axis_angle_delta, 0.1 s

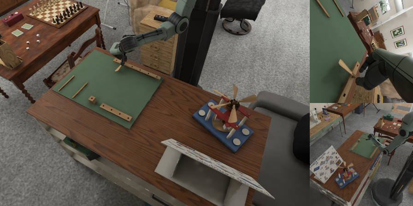R 410 -353 955, -41 5 -91, -11 -99 0, 8, tips 19 36 148, 21 75 150, 8 52 90, -13 48 79. Base. Camera 1226 194 1851, -53 -20 -82, -38 92 2

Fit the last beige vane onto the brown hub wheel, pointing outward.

position: 0.0 0.0 -0.5; rotation: -0.74 -0.58 0.35 0.1; gripper: 0.8; thumb: 0.0 0.0 0.0; index: 0.0 0.0 0.0; middle: 0.0 0.0 0.0; ring: 0.0 0.0 0.0
base: 0.0 0.0 0.0
